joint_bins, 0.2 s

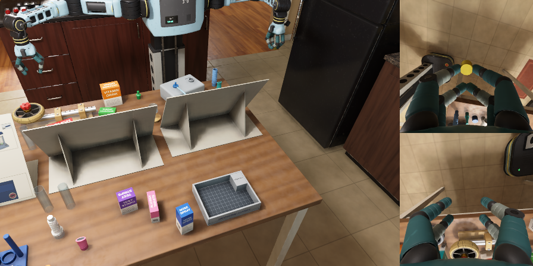R joints 87 119 -88 67 -88 90 46, 127 -745 1004, 0 0 -100, 13 99 0, 50, tips 19 -33 131, 19 33 131, -19 33 131, -19 -33 131. L joints 90 101 -85 114 -88 94 24, 349 467 1025, 1 0 -100, 98 19 0, 16, tips 19 16 130, 19 -16 131, -19 -5 127, -19 6 127. Torso joints 731. Base. Camera 1576 -543 1731, -68 32 -66, 40 91 3

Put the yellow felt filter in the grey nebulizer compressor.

129 128 125 128 128 126 128 115 128 128 128 128 128 128 128 128 128 128 128 128 125 128 128 128 127 125 128 3 128 128 128 128 128 128 128 128 128 128 128 128 139 128 128 128
